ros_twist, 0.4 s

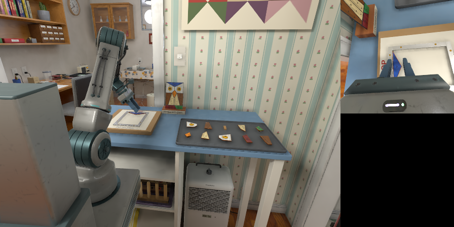R 578 -24 59, 3 -59 -80, -100 4 -7, 31. Base. Camera -405 -286 421, 93 6 -36, 7 -100 0

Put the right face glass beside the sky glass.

twist: {linear: {x: -0.089, y: -0.181, z: 0.036}, angular: {x: 0.02, y: 0.02, z: 0.42}}
gripper: {position: 0.034}
cmd_vel: {linear: {x: 0.000, y: 0.000}, angular: {z: 0.000}}
